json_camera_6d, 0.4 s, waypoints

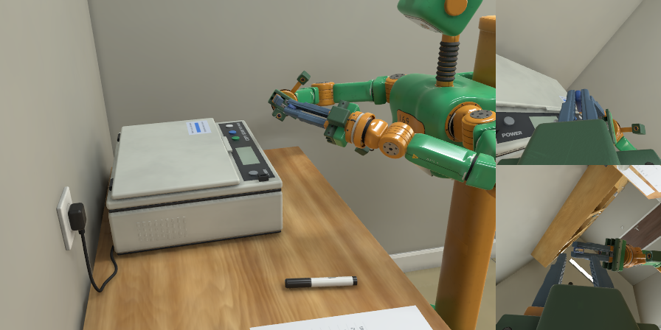R 92 -130 1044, -2 19 -98, 86 51 8, 36. L 93 -120 981, -81 -32 48, 45 -88 17, 8. Camera 571, -4 -91 -40
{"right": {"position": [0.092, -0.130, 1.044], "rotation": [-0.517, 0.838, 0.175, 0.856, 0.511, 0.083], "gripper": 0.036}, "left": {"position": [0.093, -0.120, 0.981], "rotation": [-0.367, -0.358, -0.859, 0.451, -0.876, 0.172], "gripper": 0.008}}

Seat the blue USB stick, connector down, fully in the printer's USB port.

{"right": {"position": [0.092, -0.135, 1.072], "rotation": [-0.517, 0.838, 0.173, 0.856, 0.510, 0.086], "gripper": 0.036}, "left": {"position": [0.079, -0.101, 0.978], "rotation": [-0.400, -0.430, -0.809, 0.283, -0.898, 0.337], "gripper": 0.000}}
